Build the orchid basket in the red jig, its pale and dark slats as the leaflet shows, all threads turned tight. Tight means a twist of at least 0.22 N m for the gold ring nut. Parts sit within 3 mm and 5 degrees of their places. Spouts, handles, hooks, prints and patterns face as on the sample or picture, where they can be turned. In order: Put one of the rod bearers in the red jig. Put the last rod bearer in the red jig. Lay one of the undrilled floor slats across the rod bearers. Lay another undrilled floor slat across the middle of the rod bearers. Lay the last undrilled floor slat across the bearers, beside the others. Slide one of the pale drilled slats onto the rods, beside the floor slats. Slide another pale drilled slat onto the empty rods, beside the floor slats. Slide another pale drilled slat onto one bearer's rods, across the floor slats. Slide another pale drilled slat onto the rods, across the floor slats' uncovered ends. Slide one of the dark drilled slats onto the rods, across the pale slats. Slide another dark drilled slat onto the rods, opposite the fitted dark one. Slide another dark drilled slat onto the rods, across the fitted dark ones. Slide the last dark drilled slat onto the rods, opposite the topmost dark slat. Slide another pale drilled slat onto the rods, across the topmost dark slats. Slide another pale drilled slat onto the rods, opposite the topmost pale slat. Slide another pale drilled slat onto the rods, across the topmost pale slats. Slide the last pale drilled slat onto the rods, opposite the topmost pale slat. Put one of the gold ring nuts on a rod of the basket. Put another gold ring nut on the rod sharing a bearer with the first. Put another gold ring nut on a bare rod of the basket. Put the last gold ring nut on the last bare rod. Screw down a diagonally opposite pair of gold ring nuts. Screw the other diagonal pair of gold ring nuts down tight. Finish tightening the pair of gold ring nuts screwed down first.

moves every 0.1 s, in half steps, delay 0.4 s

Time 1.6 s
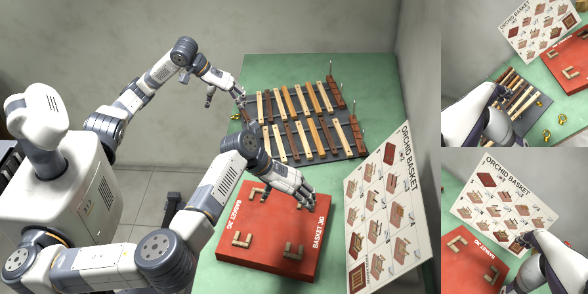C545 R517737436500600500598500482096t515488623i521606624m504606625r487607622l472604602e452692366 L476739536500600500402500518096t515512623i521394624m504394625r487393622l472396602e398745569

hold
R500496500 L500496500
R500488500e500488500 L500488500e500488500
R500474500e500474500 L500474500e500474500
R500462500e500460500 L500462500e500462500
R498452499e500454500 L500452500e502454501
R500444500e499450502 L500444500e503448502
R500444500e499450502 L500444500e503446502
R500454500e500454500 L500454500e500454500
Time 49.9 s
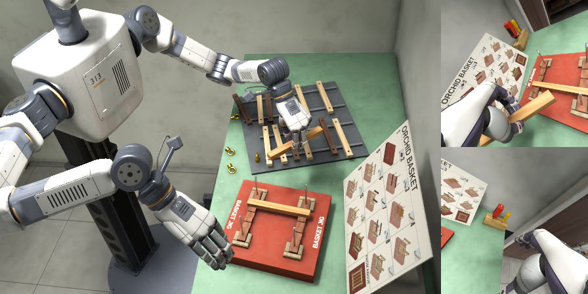C545 R470694377500600500587500450096t515488623i521606624m504606625r487607622l472604602e367659375 L524746491500600501454499589016t515469624i523439625m506438625r490458557l478459551e475733577

L453596410499558502500
L467614437497550501500
L482612467498534499500
L490596485498518499500
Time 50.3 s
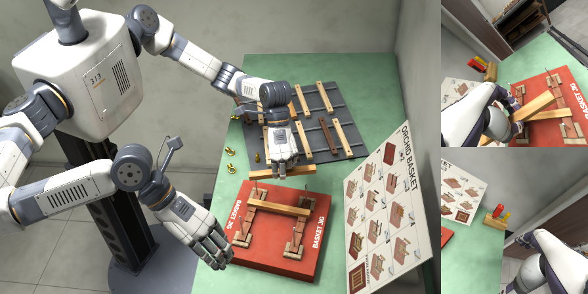C545 R469694377500600500587500450096t515488623i521606624m504606625r487607622l472604602e367659375 L511750466501600501502499600016t515469624i523439625m506438625r490458557l478459551e480731559

L498570496
L498546499
L500522500
L500508500
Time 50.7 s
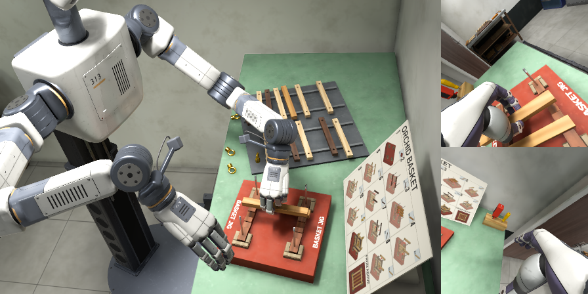C545 R470694377500600500587500450096t515488623i521606624m504606625r487607622l472604602e367659375 L505770455501600500531499595016t515469624i523439625m506438625r490458557l478459551e478733548

hold
hold
hold
hold
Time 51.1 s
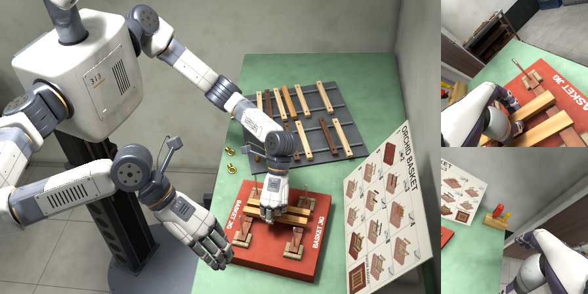C545 R470694377500600500587500450096t515488623i521606624m504606625r487607622l472604602e367659375 L505779454501600500532500595016t515469624i523439625m506438625r490458557l478459551e475735546

L501500503502500501500
hold
L502504501
L500508500
L500510500
L500512500
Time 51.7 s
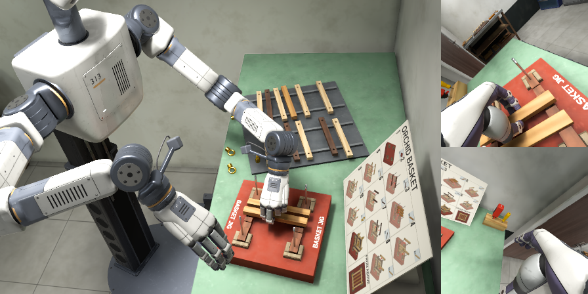C545 R469694377500600500587500450096t515488623i521606624m504606625r487607622l472604602e367659375 L505779454501600500532500595016t515469624i523439625m506438625r490458557l478459551e475735546

L500510500501502498500
hold
hold
hold
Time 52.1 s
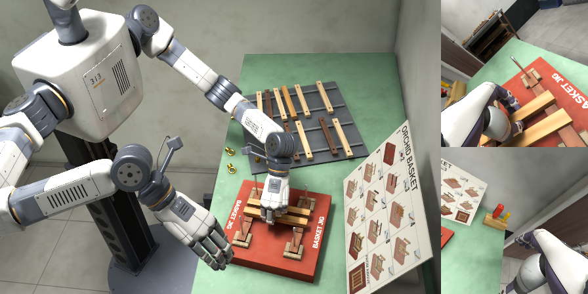C545 R469694377500600500587500450096t515488623i521606624m504606625r487607622l472604602e367659375 L505780455500600501532499595016t515469624i523439625m506438625r490458557l478459551e475735546

Lt501487496i500506498m500506498
Lt500498500i500501500m500501500
Lt500502500i500498500m500498500
Lt500504500i499496500m500496500
hold
Li500498500
hold
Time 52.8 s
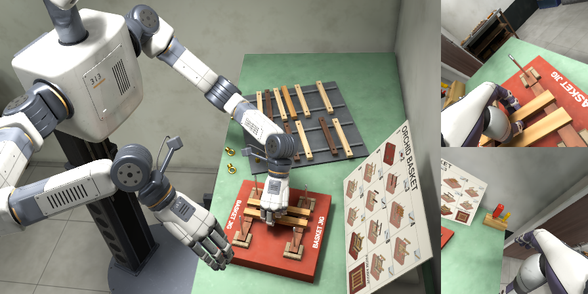C545 R469694377500600500587500450096t515488623i521606624m504606625r487607622l472604602e367659375 L505781455501600501533499594017t515470624i524438625m506438625r490458557l478459551e475735546

Lt500503500
hold
hold
L500494500t500503501
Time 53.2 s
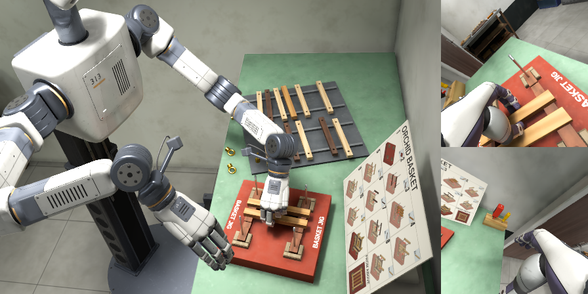C545 R469694377500600500587500450096t515488623i521606624m504606625r487607622l472604602e367659375 L505781455501600501533499594023t515472624i523434625m506434625r490458557l478459551e475735546

L501480503499498502500t500504501
L504470516499494502500
L510470547500486500500t500501500
L516478583500476500500t500499500i500498500m500499500r500501502l500501502
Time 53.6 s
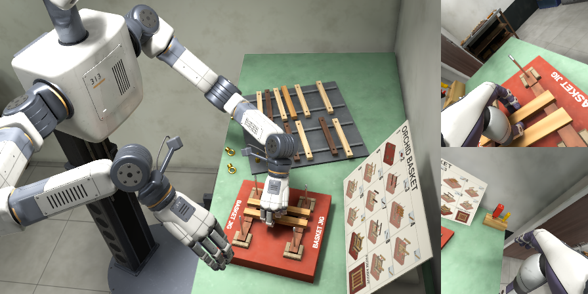C545 R469694377500600500587500450096t515488623i521606624m504606625r487607622l472604602e367659375 L505781455501600501533499594024t515473624i523434625m506434625r490458557l478459551e475735546

L522490617500464500500m500498500r500501504l500501503
L528496636499454502500l501503504
L528500643500448500500m501499500r500501506l501501505e455512629
L528500643500444500500
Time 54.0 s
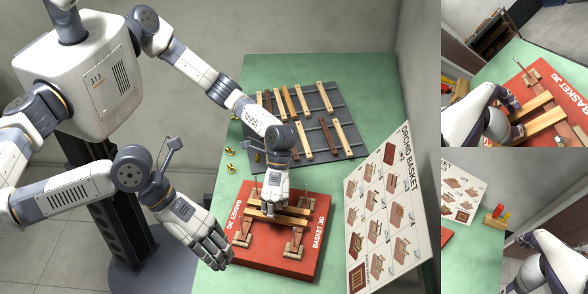C545 R470694376500600500587500450096t515488623i521606624m504606625r487607622l472604602e367659375 L506776460501600501527499596027t515476624i523434625m506434625r490458557l478459551e476735550

L529500642500440500500r500500504
L529500642500438500500r500500502l500500502
L529500642502436501500r500500502
L528502643502434501500e429484591
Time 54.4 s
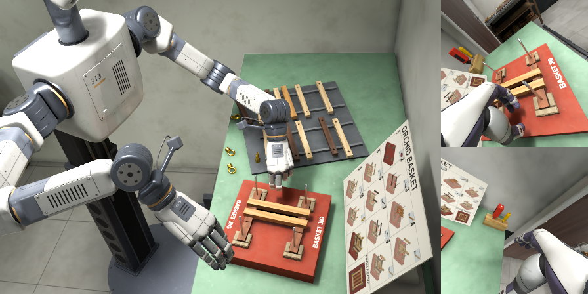C545 R470694377500600500587500450096t515488623i521606624m504606625r487607622l472604602e367659375 L512775486500600500496500600028t515475624i523432625m506432625r490460563l479461557e470738574

L528500643500432500500e425486574
L529502642500432500500
L529500642500432500500
L529502642500432500500
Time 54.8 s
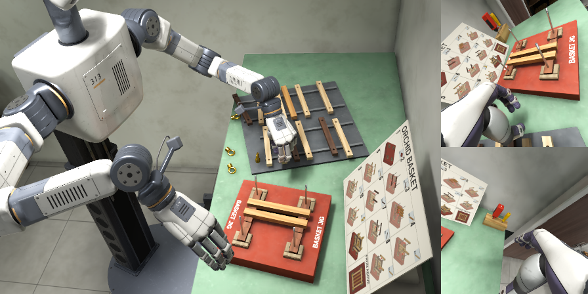C545 R469694377500600500587500450096t515488623i521606624m504606625r487607622l472604602e367659375 L516775510500600500461500592028t515475624i523432625m507432625r490460565l478461559e459736597

L528502643502434501500
L528504643502436501500
L530504644502438501500
L529510642500442500500
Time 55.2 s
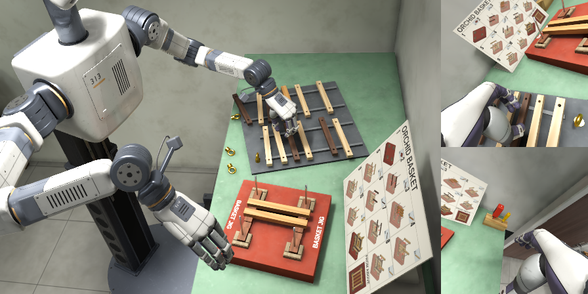C545 R469694377500600500587500450096t515488623i521606624m504606625r487607622l472604602e367659375 L523775541500600499420500560028t515475624i523432625m507432625r490460566l478461559e444733610

L527516638502448501500
L525526625502454501500
L520534602503464499500
L515540574501474498500
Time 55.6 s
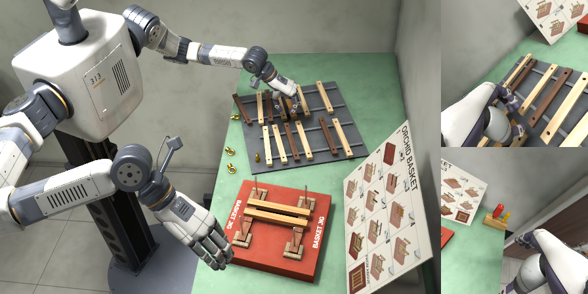C545 R469694377500600500587500450096t515488623i521606624m504606625r487607622l472604602e367659375 L528775566500600499404500527028t515475624i523432625m507432625r490460566l478461559e433732615

L507538543500484500500
L503530518500490500500
hold
L500506500
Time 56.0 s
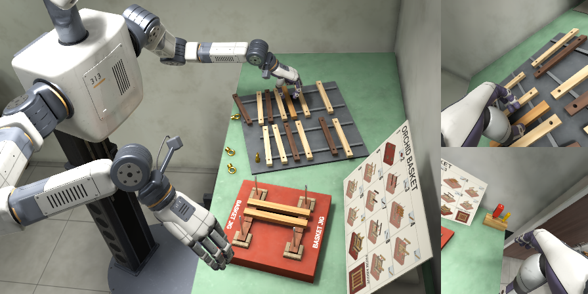C545 R469694377500600500587500450096t515488623i521606624m504606625r487607622l472604602e367659375 L533780592500600500400500494028t515475624i523432625m507432625r490460566l478461559e429733614

hold
hold
hold
L500510500
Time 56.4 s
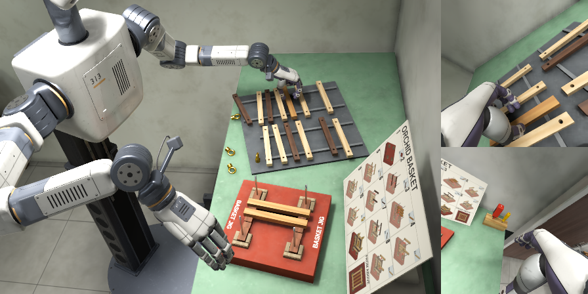C545 R470694377500600500587500450096t515488623i521606624m504606625r487607622l472604602e367659375 L534784596501600500401500488028t515475624i523432625m507432625r490460566l478461559e429735612

L501518498502502501500
L501528498
L500530500t500495500i500505500m500505500
L500528500
L500520500t500495500i500505500m500505500
Lt501500500i500505500m500505500
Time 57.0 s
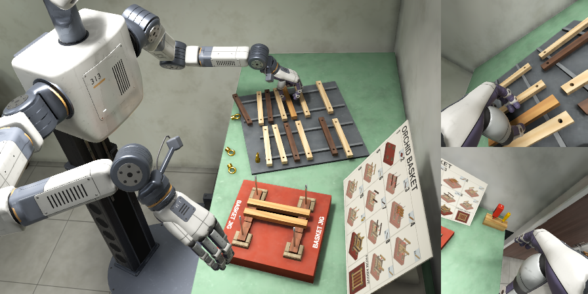C545 R469694377500600500587500450096t515488623i521606624m504606625r487607622l472604602e367659375 L534786596500600500401500488028t515475624i523432625m507432625r490460566l478461559e429736612

Lt500499500i500501500m500501500
Lt501491498i500503499m499503499r500500499
L500502500t502481494i499506497m499505497r500500497l501500497
Lt502477492i499509497m499509496
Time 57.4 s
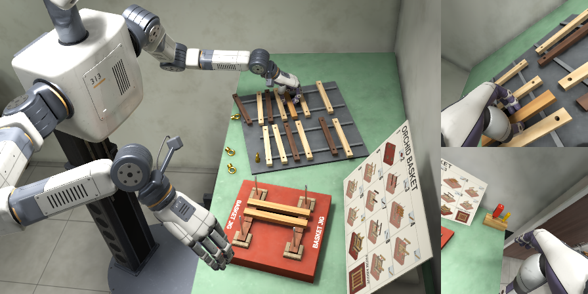C545 R470694377500600500587500450096t515488623i521606624m504606625r487607622l472604602e367659375 L534791596500600500401500489020t515471625i523436625m507436625r490460566l478461559e429737610

Lt502479493i499510497r500500497
L500498500i498511497m500510496r500500497l501499498
L500484500l501499498
L501466498499502502500r500500497l500500498
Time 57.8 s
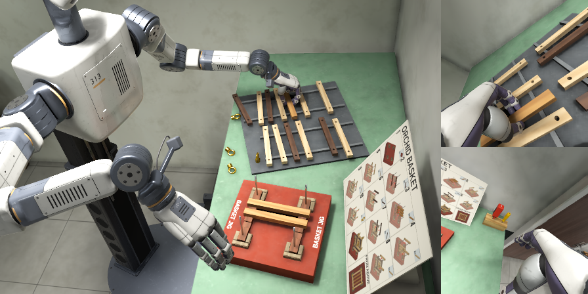C545 R469694377500600500587500450096t515488623i521606624m504606625r487607622l472604602e367659375 L534792596500600500401500489017t515470624i524438625m506438625r490460565l478461559e429737610

L501438494500510500500r500500497l500500498
L496416486500516500500
L492394465500526500500r500499497l500499498
L487384442500532500500
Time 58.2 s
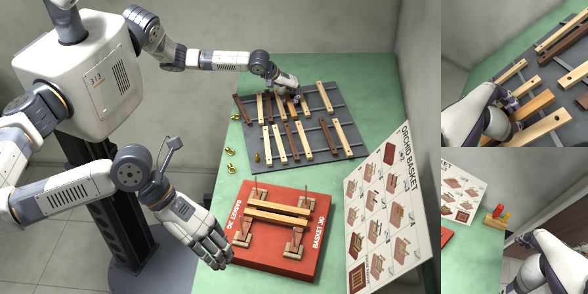C545 R470694377500600500587500450096t515488623i521606624m504606625r487607622l472604602e367659375 L534791596500600500401500488016t515469624i523438625m506438625r490460561l479460555e429737610

L484390417500538500500
L479404396499540502500t501480493r500499499l500499499
L477424380499544502500
L475438372499546502500
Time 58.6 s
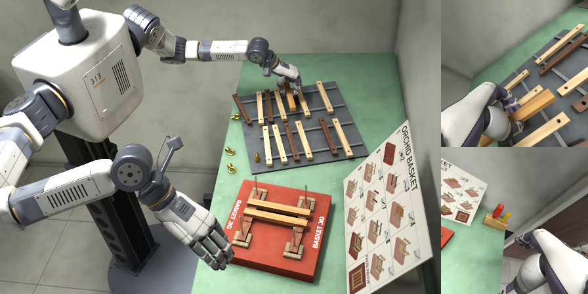C545 R470694377500600500587500450096t515488623i521606624m504606625r487607622l472604602e367659375 L533779594500600500400500496016t515469624i523438625m507438625r490460559l479460553e430732616

L473452367500548500500r500499499
L471462363498550499500
L470472360497552501500
L472478361499552502500
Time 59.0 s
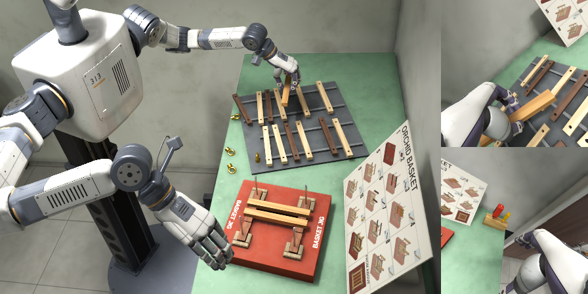C545 R469694377500600500587500450096t515488623i521606624m504606625r487607622l472604602e367659375 L530759577500600501402500521016t515469624i523438625m507438625r490459557l478459552e436725621

L473482359499552502500e581508448
L472488357498554499500
L471494354497554501500
L472496357498554499500
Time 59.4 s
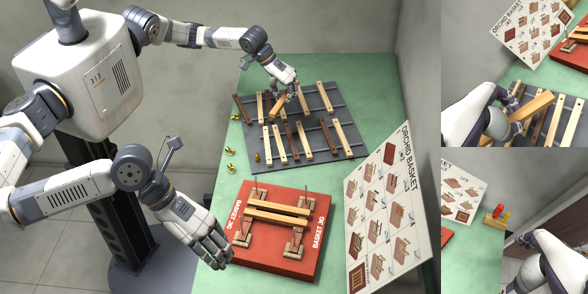C545 R469694377500600500587500450096t515488623i521606624m504606625r487607622l472604602e367659375 L524749548500600500417500555016t515469624i523438625m507438625r490458556l478458551e449722619

L473498355497554501500
L472502357498552499500
L470508356498550499500e546528376
L471514358498550499500
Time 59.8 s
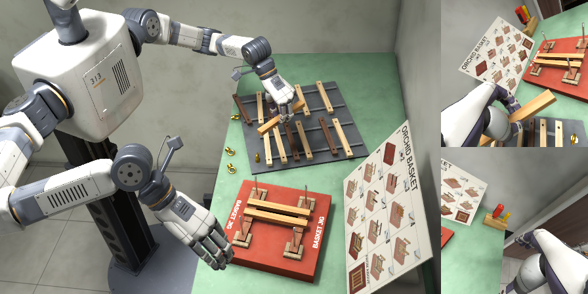C545 R470694377500600500587500450096t515488623i521606624m504606625r487607622l472604602e367659375 L518747521500600501441499581016t515469624i523438625m507438625r490458556l478458551e464724607

L471522358499550502500
L471530363500548500500
L471544366498544499500
L474558374498540499500
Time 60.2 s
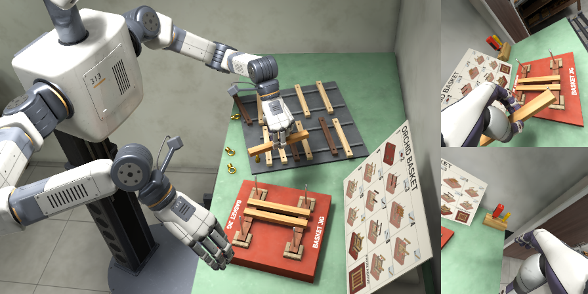C545 R470694377500600500587500450096t515488623i521606624m504606625r487607622l472604602e367659375 L513747493500600500473500596016t515469624i523438625m507438625r490458556l478458551e476729585

L476576389497538501500
L480590407498534499500
L485594438498528499500
L492584465498520499500
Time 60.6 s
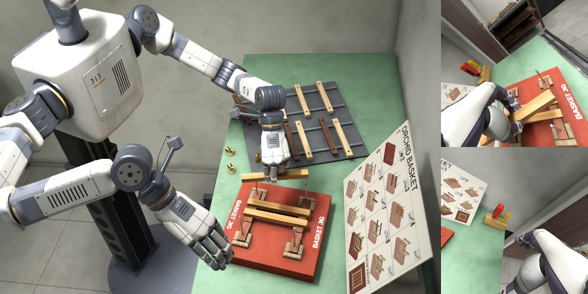C545 R470694377500600500587500450096t515488623i521606624m504606625r487607622l472604602e367659375 L507753466500600500505500600016t515469624i523438625m507438625r490458556l478458551e481731561

L498566487498512499500
L499544497500508500500
L500522500
L502508501
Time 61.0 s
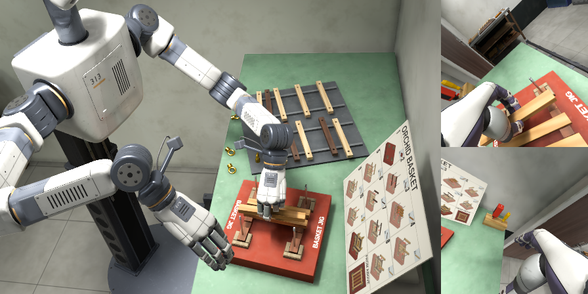C545 R469694377500600500587500450096t515488623i521606624m504606625r487607622l472604602e367659375 L503769447500600500529500596016t515469624i523438625m507438625r490458556l478458551e479731543

hold
hold
hold
hold
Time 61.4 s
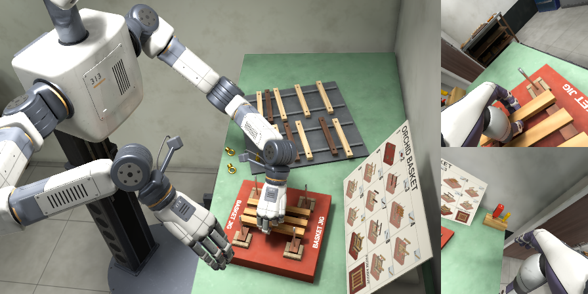C545 R470694377500600500587500450096t515488623i521606624m504606625r487607622l472604602e367659375 L502778446500600500535500594016t515469624i523438625m507438625r490458556l478458551e477732539

L499500502499496502500
L499504502
L499506502
L502508501
L501510498
L500512500
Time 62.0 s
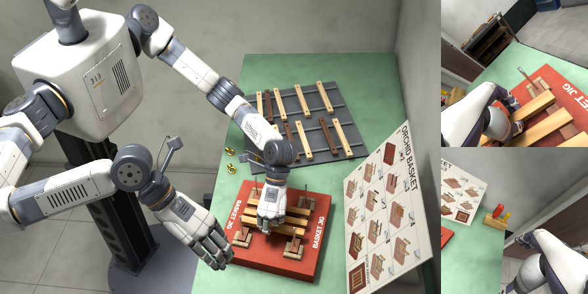C545 R470694377500600500587500450096t515488623i521606624m504606625r487607622l472604602e367659375 L502779446500600500534500594016t515469624i523438625m507438625r490458556l478458551e477732540

L500510500
L499508502
hold
hold
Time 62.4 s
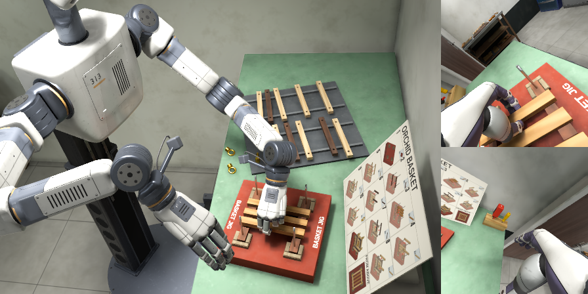C545 R469694377500600500587500450096t515488623i521606624m504606625r487607622l472604602e367659375 L502780446499600499533501594016t515469624i523438625m507438625r490458556l478458551e477732540

Lt501488497i499507498m499506498
L500502500t500498500i500501500m500501500
Lt500502500i500498500m500498500
Lt500503500i500496500m500496500
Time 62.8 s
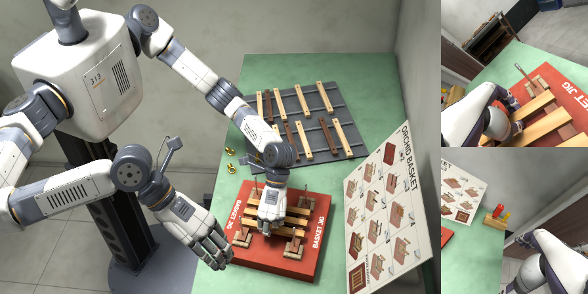C545 R469694377500600500587500450096t515488623i521606624m504606625r487607622l472604602e367659375 L502781446499600499533501594016t514469624i523438625m507438625r490458556l478458551e476733540

Lt500503500i500496500m500496500
Lt500503500
Lt500504500
hold
L502500501t500505500
hold
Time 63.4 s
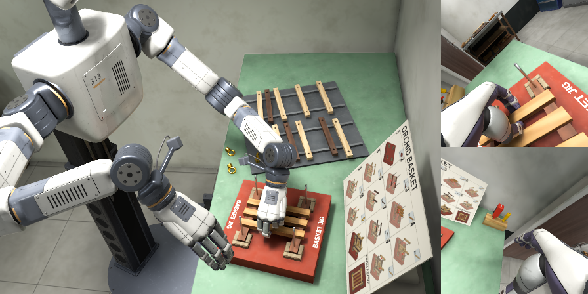C545 R469694377500600500587500450096t515488623i521606624m504606625r487607622l472604602e367659375 L502782446499600499533501594022t514471624i523434626m506434625r490458556l478458551e476733540

L502494501
L501478503t500505501
L501456505500504500500t500505501
L501430514500510500500t500502501
L502414536500518500500t500498500i500499500r500501502l500501501
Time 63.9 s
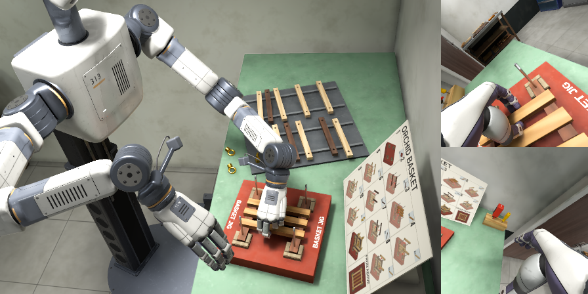C545 R469694377500600500587500450096t515488623i521606624m504606625r487607622l472604602e367659375 L502782445499600500533501594024t514472623i523433626m506433625r490458556l478458551e476733540

L504408574500528500500r500503503l500500503
L507418608500536500500r500501506l500501503
L508438634500542500500r500501504l501503504
L507462647502546501500t501500500r500500503l501502505
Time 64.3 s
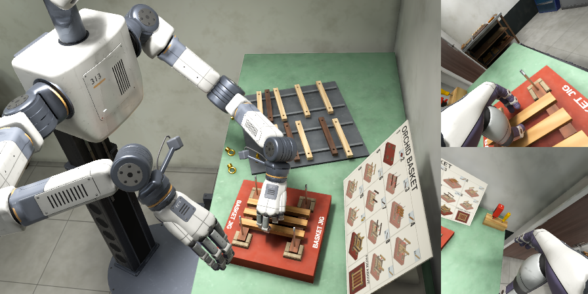C545 R470694377500600500587500450096t515488623i521606624m504606625r487607622l472604602e367659375 L502776446500600500535500594028t514476624i523433626m506433625r490458556l478458551e479731541

L507480652502548501500r500500502
L509490653501550503500m500499500r500500502
L508500655501552503500r500500502l500500502
L508508655502552501500r500500502
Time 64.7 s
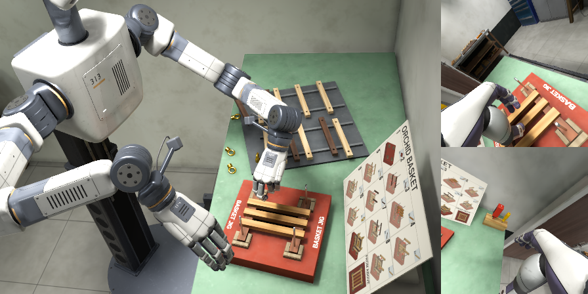C545 R469694377500600500587500450096t515488623i521606624m504606625r487607622l472604602e367659375 L503758465501600499555500583027t514474624i523432626m506433625r490460561l478460555e484727554

L509518653502552501500r500500502e497460597
L508528650502550501500e495452596
L509544648502548501500e493444593
L506562637502546501500e485458577
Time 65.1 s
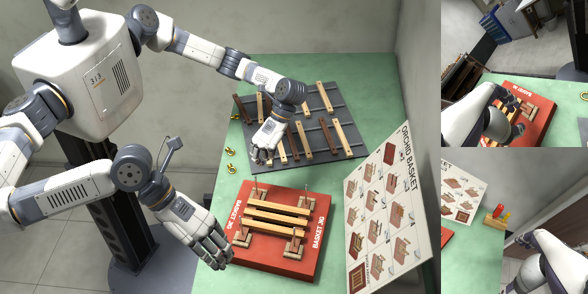C545 R469694377500600500587500450096t515488623i521606624m504606625r487607622l472604602e367659375 L505755494500600499579500561027t515474624i523432626m506432626r490460564l479461559e485723573

L506580621502542501500
L504592597502536501500
L504594565500528500500
L502582533500520500500
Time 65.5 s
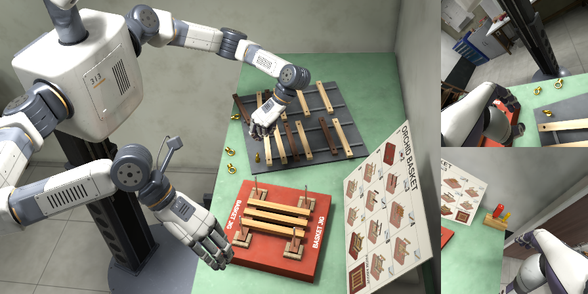C545 R470694377500600500587500450096t515488623i521606624m504606625r487607622l472604602e367659375 L506760523501600500595500532027t515474624i523432626m506432626r490460566l479461560e484715592

L500560512500512500500
L500538504500508500500
L502518501
hold
